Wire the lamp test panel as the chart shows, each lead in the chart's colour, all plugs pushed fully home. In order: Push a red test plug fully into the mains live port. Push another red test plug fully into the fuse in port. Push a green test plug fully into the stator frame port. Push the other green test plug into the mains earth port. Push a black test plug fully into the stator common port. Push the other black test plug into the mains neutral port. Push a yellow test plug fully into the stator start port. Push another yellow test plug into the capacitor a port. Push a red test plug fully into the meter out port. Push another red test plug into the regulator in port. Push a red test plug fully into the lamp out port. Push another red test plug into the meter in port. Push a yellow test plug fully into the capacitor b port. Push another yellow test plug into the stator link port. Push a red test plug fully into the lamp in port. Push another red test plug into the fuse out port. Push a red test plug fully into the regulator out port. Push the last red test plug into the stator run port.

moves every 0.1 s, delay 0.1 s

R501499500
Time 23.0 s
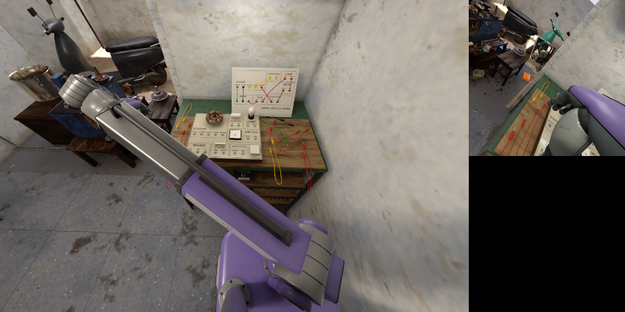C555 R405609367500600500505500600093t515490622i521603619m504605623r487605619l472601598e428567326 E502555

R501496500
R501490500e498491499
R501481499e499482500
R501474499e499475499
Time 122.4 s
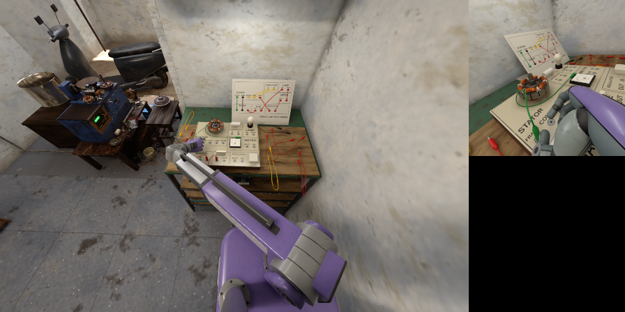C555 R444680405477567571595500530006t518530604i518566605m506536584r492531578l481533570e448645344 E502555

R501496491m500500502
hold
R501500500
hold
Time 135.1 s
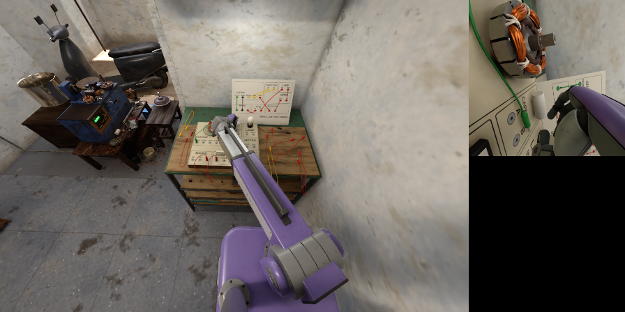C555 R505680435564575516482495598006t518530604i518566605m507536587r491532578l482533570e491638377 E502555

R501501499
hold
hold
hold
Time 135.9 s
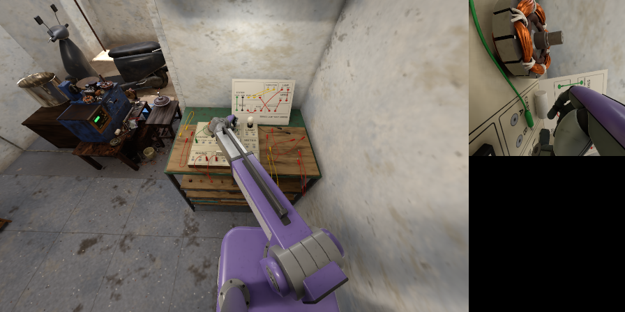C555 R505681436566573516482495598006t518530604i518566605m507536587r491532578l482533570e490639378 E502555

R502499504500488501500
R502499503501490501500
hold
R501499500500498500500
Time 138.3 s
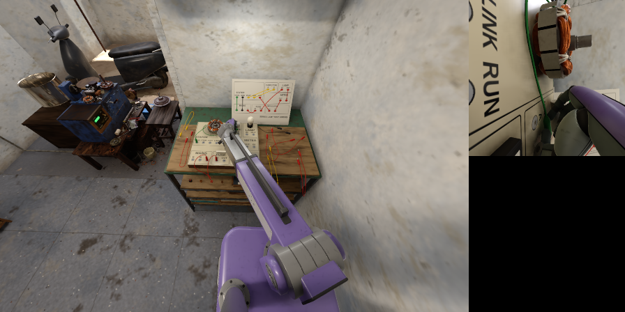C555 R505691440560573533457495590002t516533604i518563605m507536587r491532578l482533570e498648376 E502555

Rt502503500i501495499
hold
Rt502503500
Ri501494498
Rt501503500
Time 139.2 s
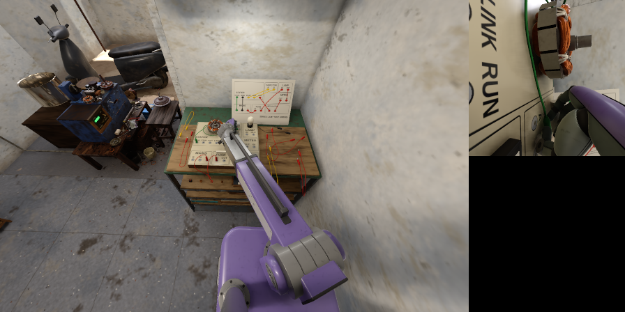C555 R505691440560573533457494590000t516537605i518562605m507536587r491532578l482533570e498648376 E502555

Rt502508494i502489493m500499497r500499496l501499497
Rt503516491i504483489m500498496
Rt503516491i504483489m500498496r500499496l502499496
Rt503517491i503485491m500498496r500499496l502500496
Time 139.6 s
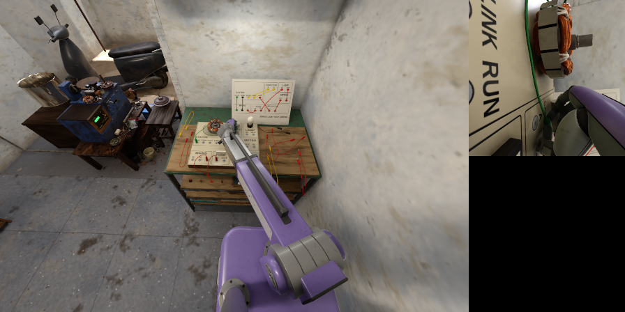C555 R505691440560573533457495590000t517537603i519559603m507535585r492531576l482532568e498648376 E502555

Rt503517490m500498496r500499496l502500496
Rm500498496r500499496l501499496
R502502499m500499496r500499496l501499496
Rt503516489m500499496r500499496l500499496
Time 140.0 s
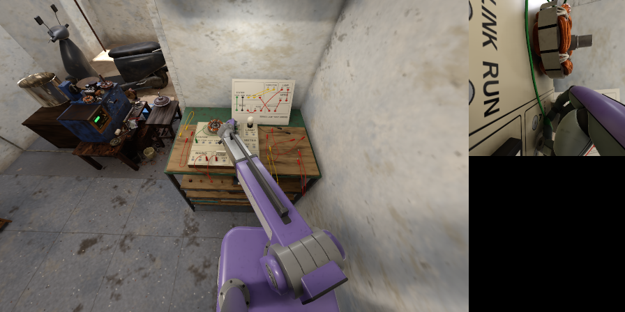C555 R505691440560573533457495590000t517538603i519559603m507533580r492530572l483531564e498648376 E502555

Rm500499496r500499496
Rm500499496r500499496l500500498
Rt501509495i501492496m500500499r500500499
Rt499500500i500499500m500501502r500501502l500500501
Rt500499500i500501500
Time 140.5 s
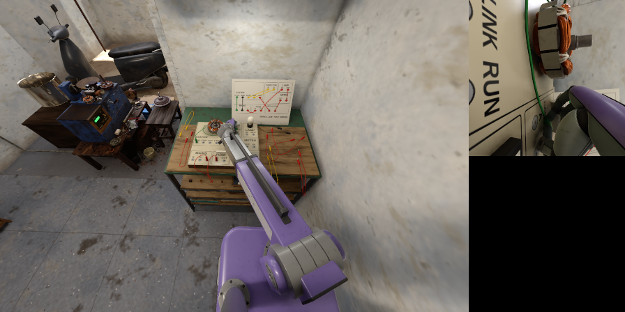C555 R505691439560573533457495590000t517538603i519559603m507531574r492528567l483530558e498648376 E502555

hold
Rt501499500i500501501m500500501
Rt501498500i500502501
Rt501496501i500503501
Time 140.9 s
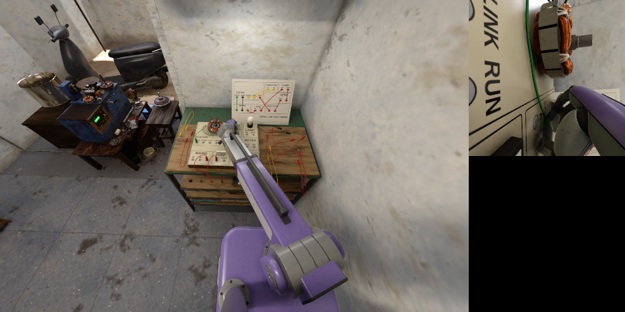C555 R505691439560573533457495590000t516537603i519560603m507532577r492529569l483530559e498648376 E502555

Rt501497502i500504502
Rt501497501
hold
Rt501497501i499504502
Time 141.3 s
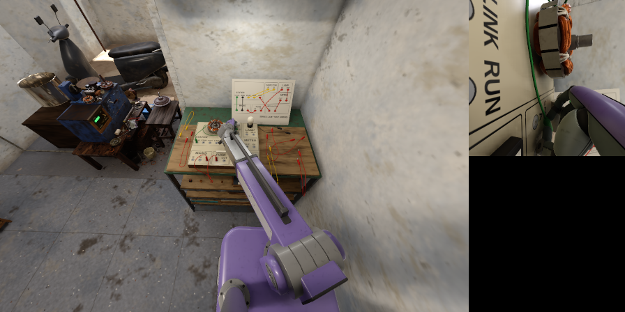C555 R505691439560573533457495590000t516536603i519561603m507532577r492530569l483530559e498648376 E502555

hold
hold
R503502501i499505503
R505502502t502499502i499502503m499504510r499502509l499502511
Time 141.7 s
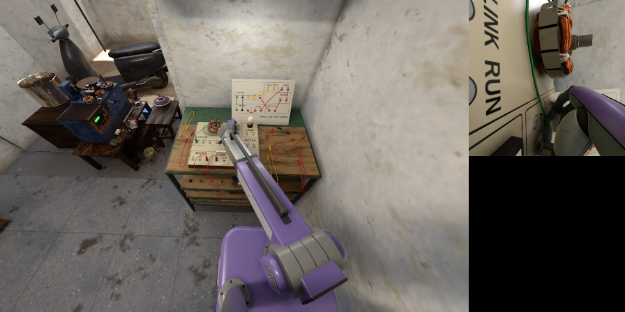C555 R505691439560573533457495590000t516535603i519561603m507532577r492530569l483530559e498648376 E502555

R505502502t502503501i500497501
R504502502t501503501
Rt500504501i500496499
Ri501496499
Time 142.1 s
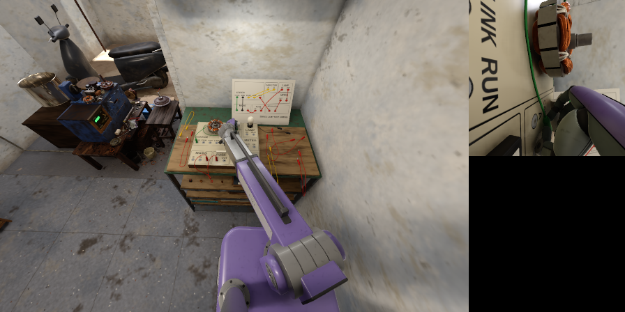C555 R506691440560573533457495590000t517536603i519561604m506536586r491531578l482532569e499648377 E502555

Rt501502499r500500499
Rt502508495i502490495m500499497r500499496l501500498
Rt503514491i503485490m500498496l502499496
Rt503516490i504483489m500498496r500499496
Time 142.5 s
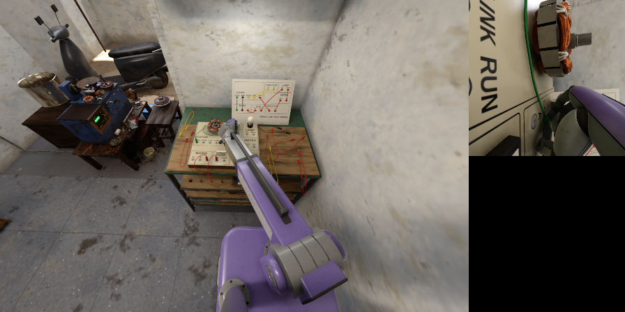C555 R506691440560573533457494590000t517537603i519560604m506536586r491532578l482532569e499648377 E502555

Rt503517489m501498496r500499496l502499496
Rm501498496r500499496l501499496
Rm500499496r500499496l501499496
Rm500499496r500499496l501499496
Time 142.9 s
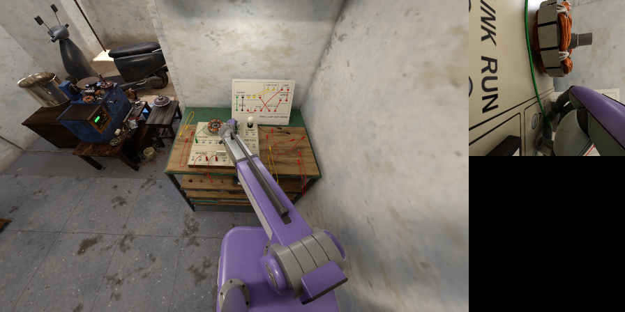C555 R506691440560573533457494590000t517538603i519559603m507533581r491530573l484530564e499648377 E502555

Rm500499496r500499496l501500497
R503499501t503515490i503485490m500499496r500499496
R503494501t503514491i503486491m500499496r500499496l500501499
R503483500500501502500t502513491i503487492m500500496r500500496l500501499
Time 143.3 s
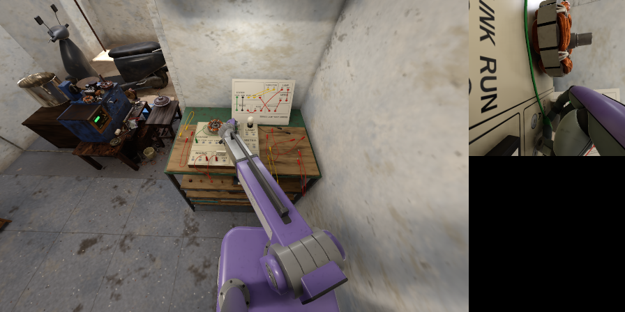C555 R506691440560573533457495590000t517538604i519558603m507532575r492529569l484530559e499648377 E502555

R501467498501503504500i502488493r500500496l500501499
R498450495502506509500t501509494i502492496m500500497r500500496l500501498
R495437491503510515500t501505496i501496498m500500497r500500496
R491433486504513520500m500501498
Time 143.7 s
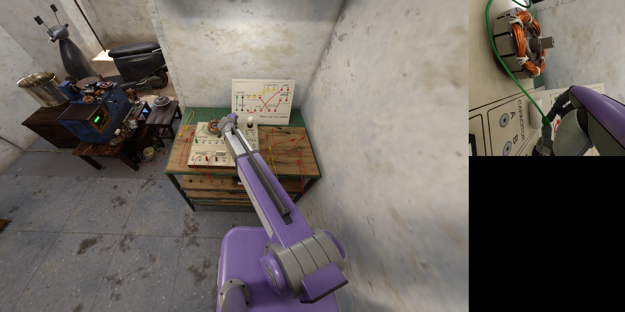C555 R505676439555577531463490592000t518538604i520558603m507532571r492529565l483531556e500637375 E502555

R485435479505516523500t501507496i500494497
R478446471505517524500t501508495i501493496l501500501
R471460463505518525500t501509494i502492495
R468474458505518525500t501511494i502490495
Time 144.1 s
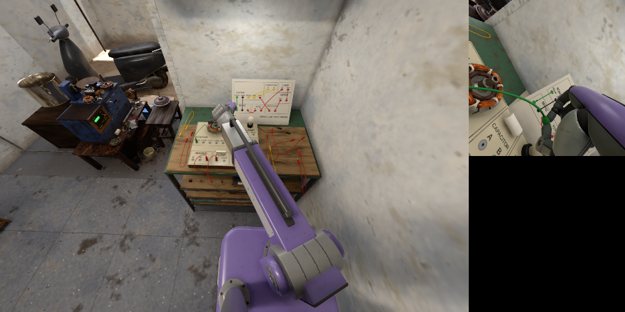C555 R497653430534590527489476596000t518538603i519559603m507533570r492529564l483531556e497616368 E502555

R466483456505518526500t501512493i502490494
R466490456505518525500t501512492i501489494
R465495456505518525500t502513492
R465498456505519525500
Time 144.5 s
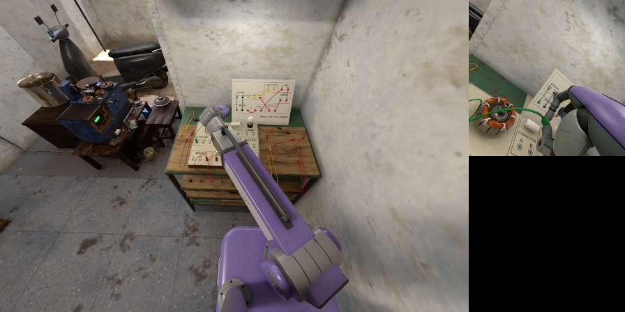C555 R484647415511595528519470594000t517538603i522558603m507533570r492529564l483531556e490609352 E502555

R465500456504519525500
R465502456504518525500
R464505455504518525500
R463509455504519525500
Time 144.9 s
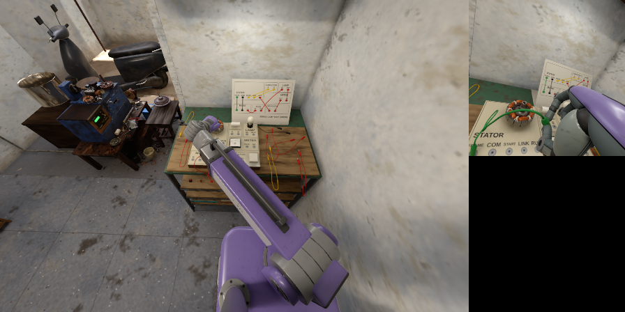C555 R468647398486593535551476582000t517538603i522558604m507533570r492529564l483531556e480610336 E502555

R461513453504519526500
R463523455504518525500
R467538459504518524500
R474551469503517522500
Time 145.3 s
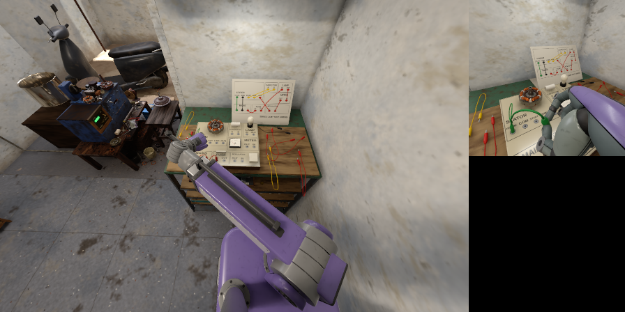C555 R451654378464579549578497562000t517538603i522558604m507533570r492529564l483531556e470615320 E502555

R483557479502514519500
R491552489501510513500
R497540495500506508500
R500523498t503514491
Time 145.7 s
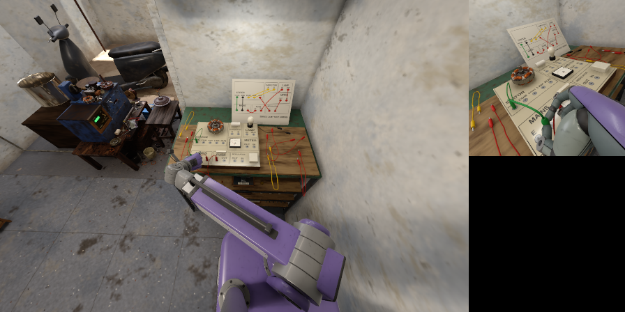C555 R444674371457568560587514547000t517538603i522558604m507533570r492529564l483531556e463633312 E502555

R501510499
Rt503512493i499491495
Rt503508495i499494497
Rt502507496i499495498
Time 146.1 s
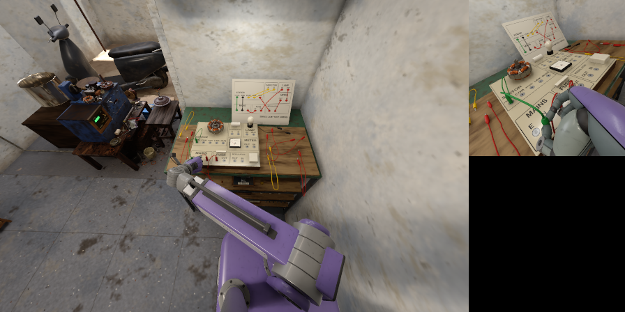C555 R444679371456567560587516546000t517538604i521558604m507533570r492529564l483531556e463638312 E502555

Ri501496499
hold
hold
hold
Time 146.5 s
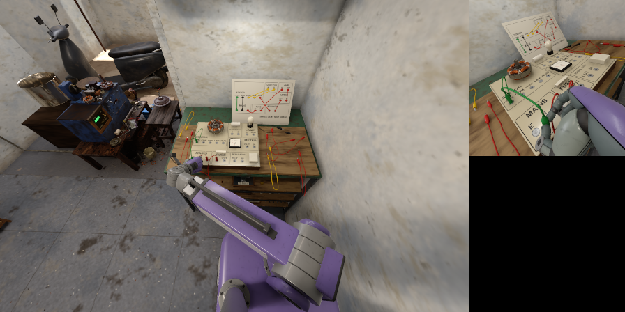C555 R444679371456568559587516546000t519538604i519559605m507533570r492529564l483531556e463638312 E502555

hold
R498501508501500499500
R495503515501500498500
R493506519500500497500
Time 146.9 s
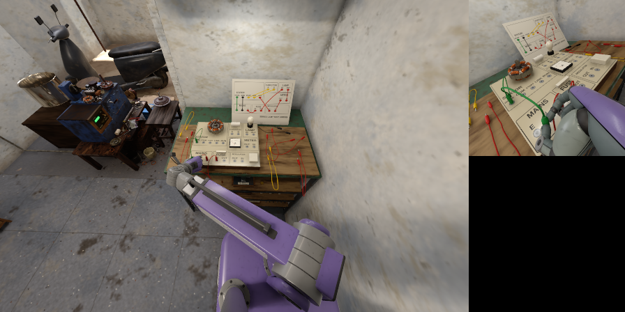C555 R443679373457568560587514546000t518538604i519559605m507533570r492529564l483531556e462638312 E502555

R494507517500500496500t500506497i501493496
R496508513
R497508509501500498500
R499506504
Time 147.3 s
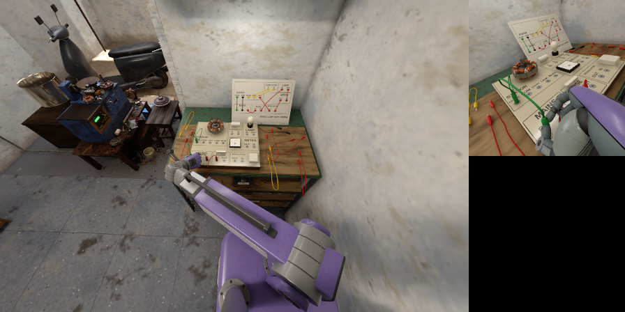C555 R441683379460569560588511546000t518537604i520558604m507533570r492529564l483531556e458641319 E502555

R500505501
R501504500
R501503500
hold
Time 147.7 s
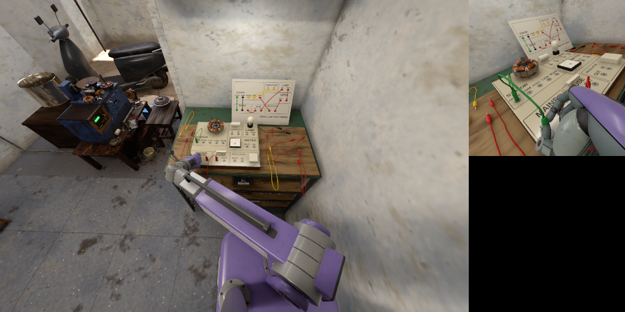C555 R440685380461569560588510546000t518537604i520558604m507533570r492529564l483531556e457644320 E502555

R501501499
R501501500
R501501500
hold
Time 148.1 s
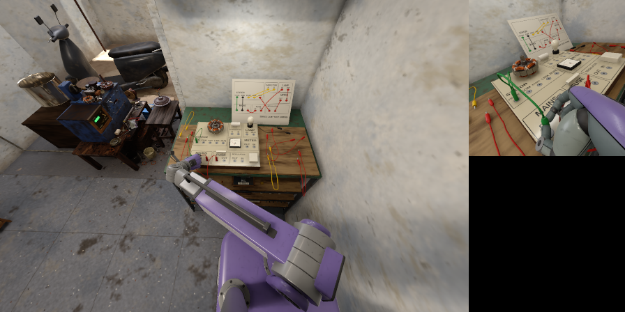C555 R440686380461569560588510546000t518537604i520558604m507533570r492529564l483531556e457645320 E502555

hold
hold
R501500500t501507496i501493496
R501501500t501508495i501493495
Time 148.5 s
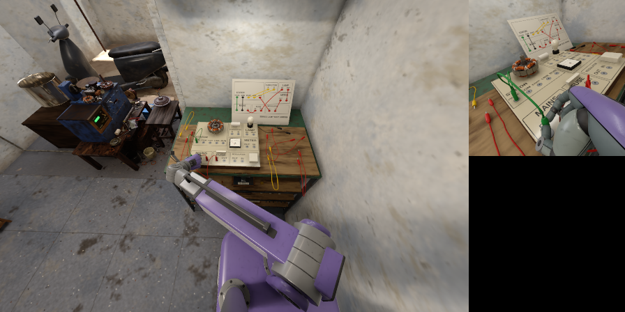C555 R440686380461569560588510546000t518537604i520558604m507533570r492529564l483531556e457645320 E502555

R501502500
hold
Rt500509495i500492495
Rt501511494i501491495
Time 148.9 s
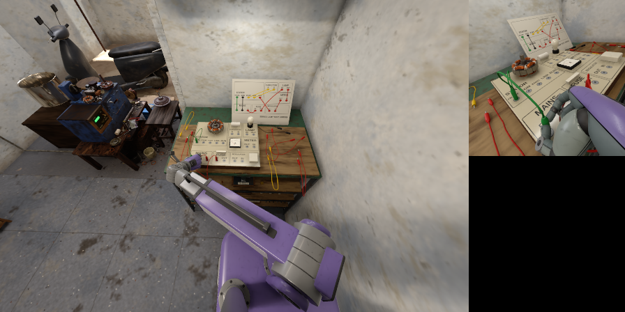C555 R440686380461569560588510546000t518537604i520558603m507533570r492529564l483531556e457645320 E502555

R501501500t501512493i502490494
Rt501514492i502488493
R501501500t501515491i502487492
R501501500t501517489i501486490
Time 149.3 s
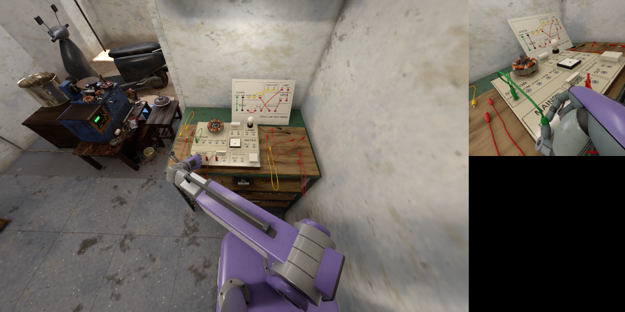C555 R440687380461569560588510546000t518537604i521557603m507533570r492529564l483531556e457645320 E502555

hold
hold
R500502500
hold
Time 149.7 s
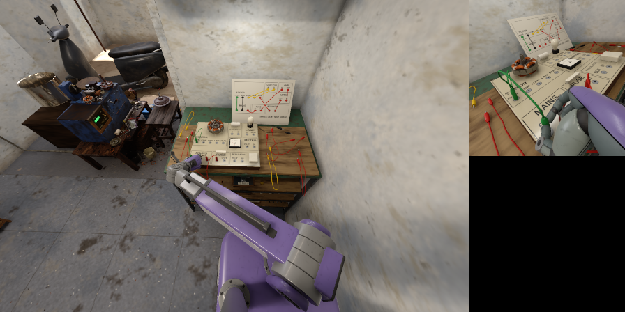C555 R440687380461569560588510546000t518537604i519557603m507533570r492529564l483531556e457646320 E502555

R501502501
R501502501
hold
R501502500
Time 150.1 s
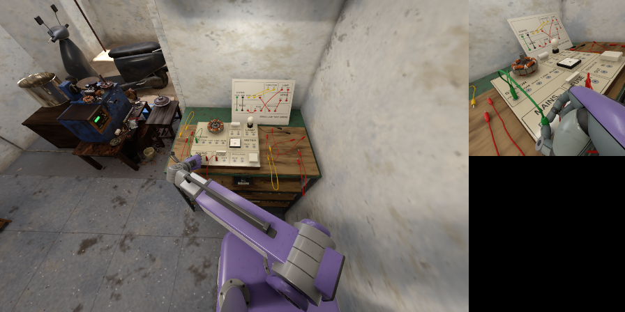C555 R440687380461569560588510546000t518537604i519557603m507533570r492529564l483531556e456646320 E502555

hold
R501501500
hold
R501501500
R501502500
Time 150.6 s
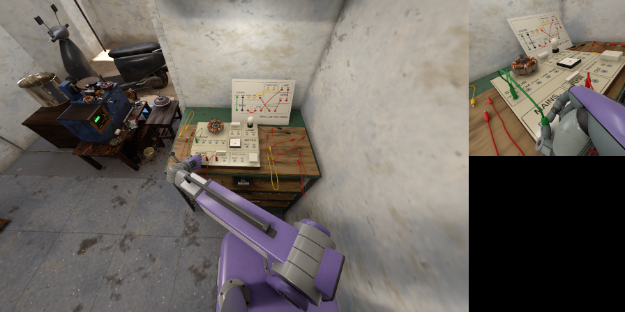C555 R440687380461569560588510546000t518537604i519557603m507533570r492529564l483531556e457646320 E502555

hold
hold
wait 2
R500502500
R500503500
